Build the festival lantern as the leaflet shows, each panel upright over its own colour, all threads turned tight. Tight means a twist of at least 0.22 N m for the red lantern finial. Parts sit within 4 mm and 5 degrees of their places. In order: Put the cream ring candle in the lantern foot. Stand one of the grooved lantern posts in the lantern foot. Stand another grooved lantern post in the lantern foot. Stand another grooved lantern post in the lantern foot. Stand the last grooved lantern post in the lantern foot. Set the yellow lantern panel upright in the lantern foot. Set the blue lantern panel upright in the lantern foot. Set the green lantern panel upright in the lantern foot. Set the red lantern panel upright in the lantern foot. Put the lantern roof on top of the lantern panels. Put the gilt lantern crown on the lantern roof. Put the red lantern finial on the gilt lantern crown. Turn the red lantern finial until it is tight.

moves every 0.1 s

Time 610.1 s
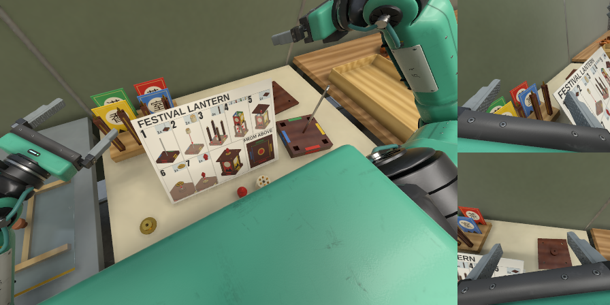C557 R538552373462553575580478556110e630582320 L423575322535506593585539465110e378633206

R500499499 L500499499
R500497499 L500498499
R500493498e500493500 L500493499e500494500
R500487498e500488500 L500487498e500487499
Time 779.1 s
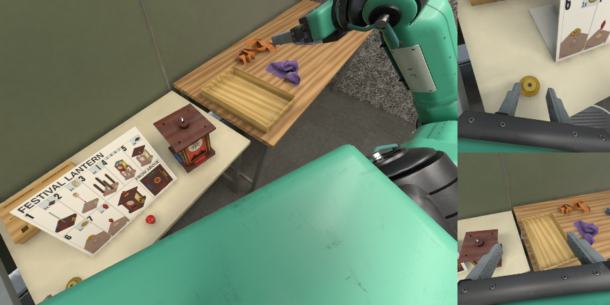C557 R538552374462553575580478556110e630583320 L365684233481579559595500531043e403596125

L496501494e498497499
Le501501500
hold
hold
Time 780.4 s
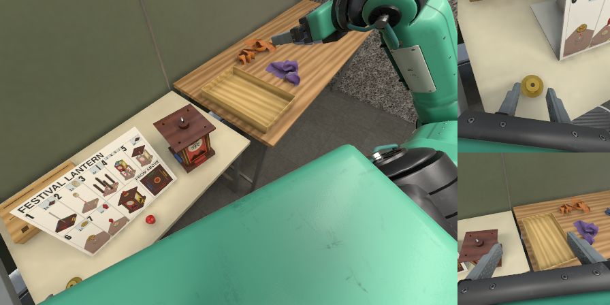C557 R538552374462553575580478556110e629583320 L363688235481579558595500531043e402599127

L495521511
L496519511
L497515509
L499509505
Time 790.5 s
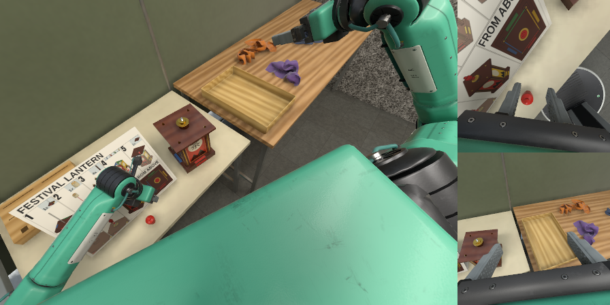C557 R539552373461553575580478556110e630583320 L425672305503599512597500476043e380633218

L486527463491497502500e496499476
L488522471493498502500e496498482
L492515480495499501500
hold
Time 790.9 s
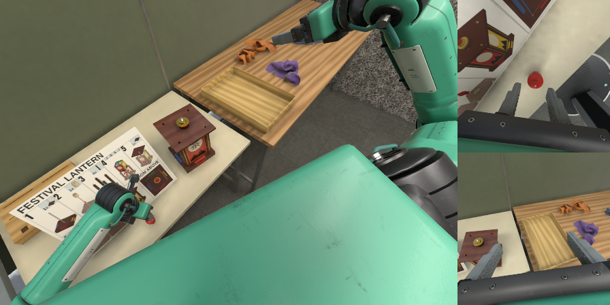C557 R539552373461553575580478556110e630583320 L420682293500600501598500479043e378633209

hold
L500499499
hold
hold
L501510500500500500513
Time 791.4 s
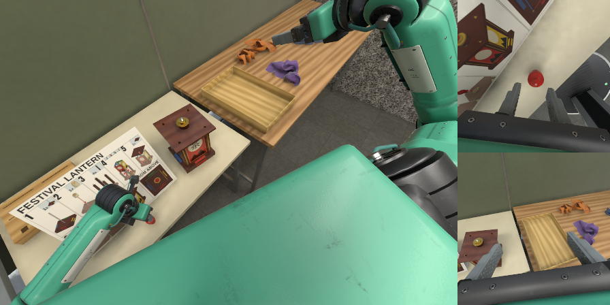C557 R539552373461553575580478556110e629583320 L420683292500600500598500479043e378633209

L502520501
L502524501
L502524501
L501523500
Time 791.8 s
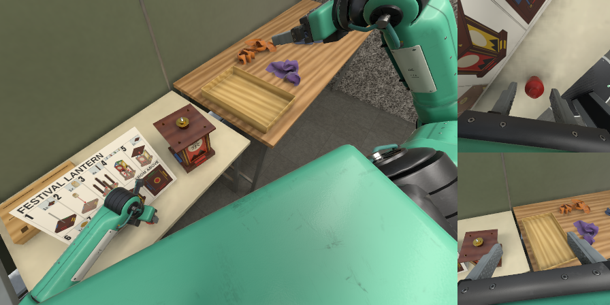C557 R539552373461553575580478556110e630583320 L421693293500600500598500479056e381635209

L500520499
L499511499
hold
hold
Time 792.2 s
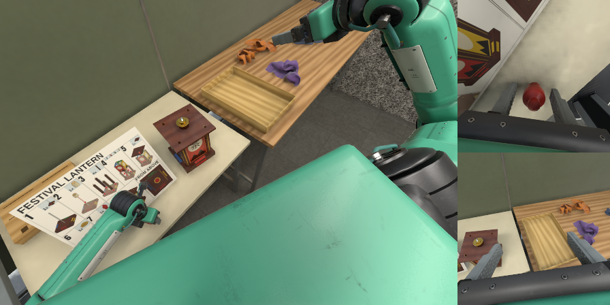C557 R539552373461553575580478556110e630583320 L421698293500600500598500479056e382635208

hold
L500500499500500500460
L500500499500500500460
L500499499500500500460
L500499499500500500490
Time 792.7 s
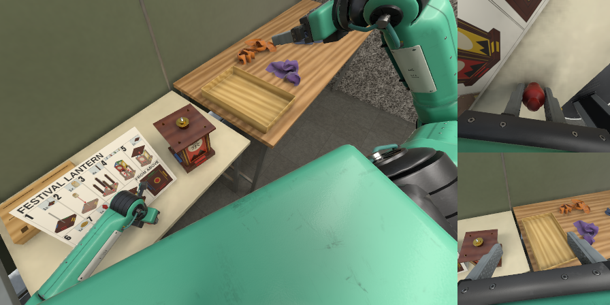C557 R539552373461553575580478556110e630583320 L421698293500600500598500479033e382635208

L500492499500500500490
L500480499500500500490
L501467502500496500500
L503458508500491500500e495496515
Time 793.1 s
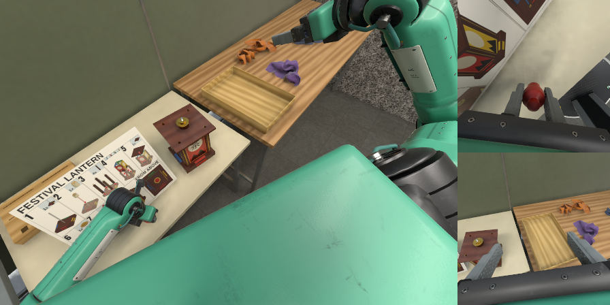C557 R539552373461553575580478556110e630583320 L421693293500600500598500480032e381634209

L506455516500487500500e488489529
L508456521499484500500e483482541
L509459526499482500500e484478546
L511462529499482499500e488477549
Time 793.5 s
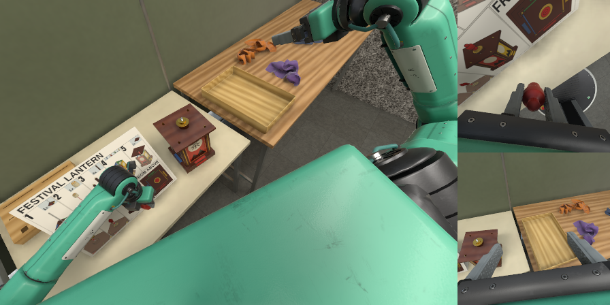C557 R539552373462553575580478556110e630583320 L424671303500600500600500504032e375628225

L514464531500482499500e491475550
L515466533501482500500e493472550
L516467535501482500500e496469551
L516469536500482499500e502472548
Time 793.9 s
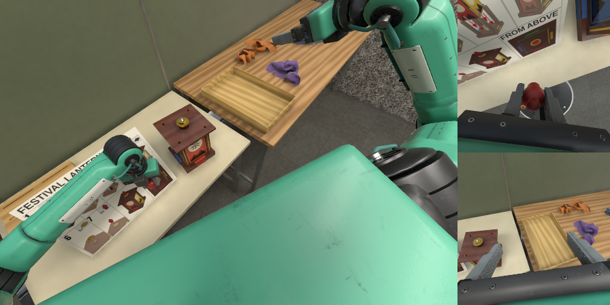C557 R539552373462553575580478556110e630583320 L430658316500600500596500528032e372616247

L516470536501482499500e507473545
L517471537501483500500e509471544
L517471538501483500500e513472542
L517472538502482500500e516473540
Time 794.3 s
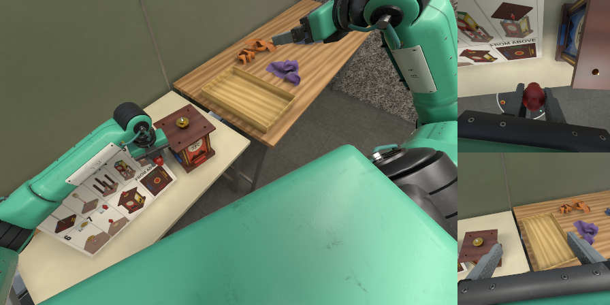C557 R539552373462553575580478556110e630583319 L439644335501600500583500556032e376603266

L516473539502482500500e518473538
L515473540501482500500e523477536
L514475541501482500500
L514479542501482500500
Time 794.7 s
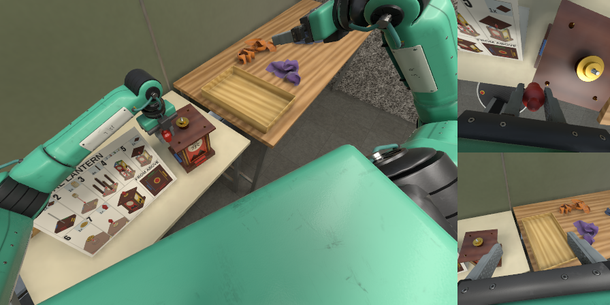C557 R539552373462553575580478556110e630583319 L446633353500600501564499577032e386593282

L513483543501482500500
L513487542501483500500
L511492538502484500500
L509496530502487500500
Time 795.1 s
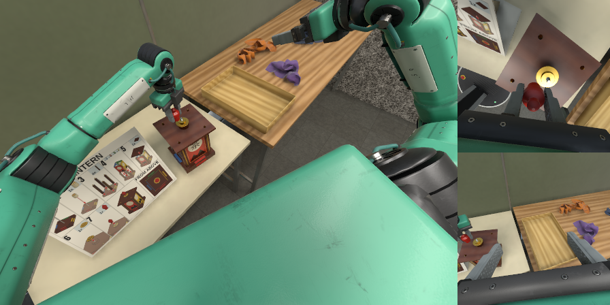C557 R539552373462553575580478556110e629582319 L451628370500600500545500589032e401586293

L505498519501491500500
L501499507
L499500500
hold
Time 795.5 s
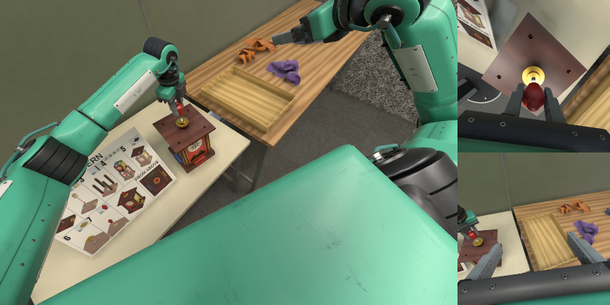C557 R538552373462553575580478556110e629582319 L453627377500600501535499594032e406584296

hold
hold
L499506499
L498514499
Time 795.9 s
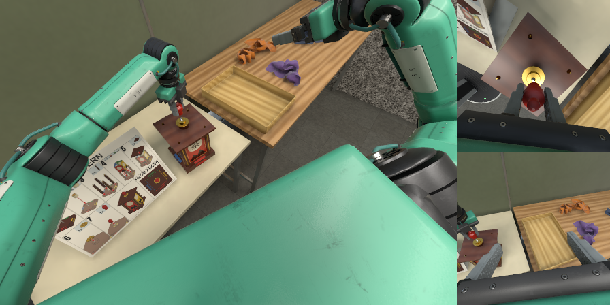C557 R538552373461553575580478556110e629582319 L453629377500600502535499594032e406585296

L498514499
L499511499
L500508499
L500506498
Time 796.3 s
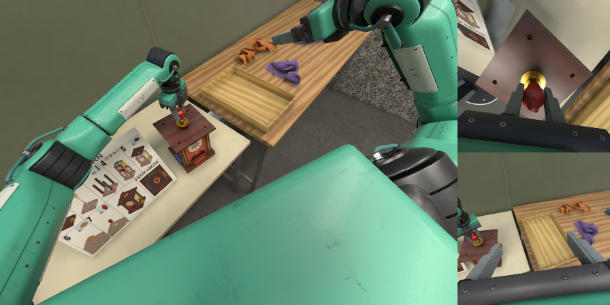C557 R538552373462553575580478556110e629582319 L453634377500600501535499594032e406587295

L500506498
L499507499
L499504499
hold
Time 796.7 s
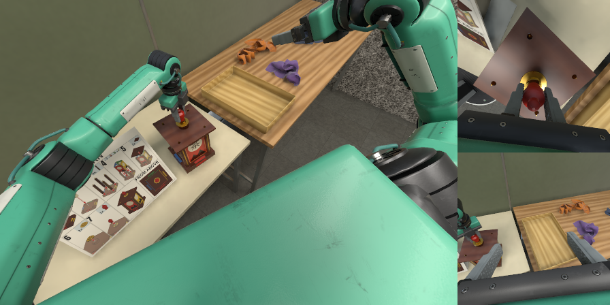C557 R538552373461553575580478556110e629582320 L453636377500600501535499594032e407588295

hold
L499502499500522500500
L499502499500543500500
L499502499500550500500
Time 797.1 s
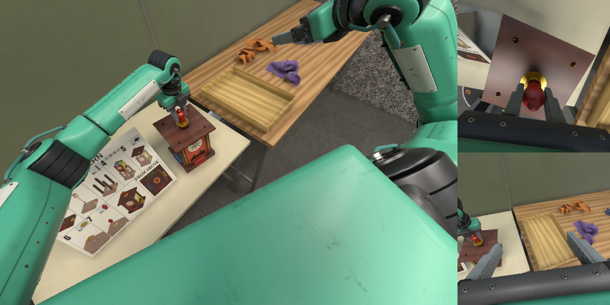C557 R538552373461553575580478556110e629582320 L453636378500600501569499572032e406586296

L499502499500551501500
L499502498500552501500e500496501
L499502498500552501500
L498502498500552501500
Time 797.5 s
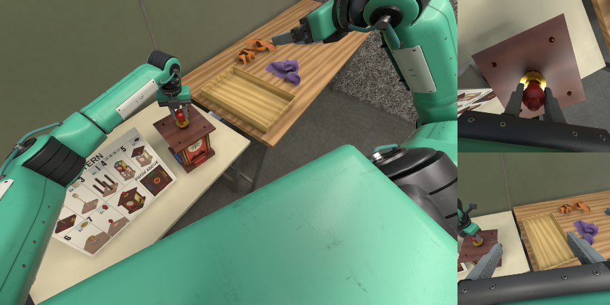C557 R538552373461553575580478556110e629583319 L453636377501600502600499502032e404584296

L498502498500552502500
L498502498500551502500
L498502498500551502500
L498502498500552502500
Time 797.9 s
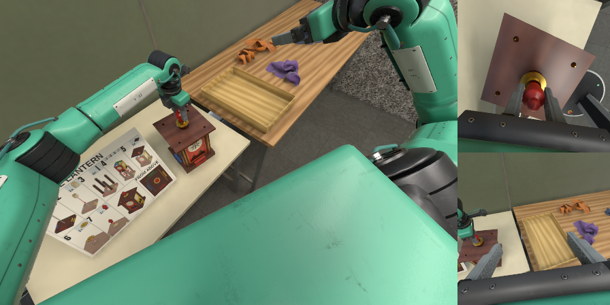C557 R538552373461553575580478556110e629583319 L453636377501600501579500439032e403580297

L497502498501552502500
L497502498501552502500
L497502499501552502500
L497502499501552502500e501497501
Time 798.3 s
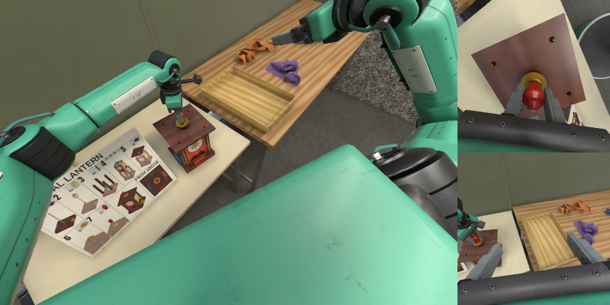C557 R538552373461553575580478556110e629583319 L453636377501600501503501400032e402577297

L497502499501551502500
L497502499501551501500
L497502499501552501500
L497502500501552501500
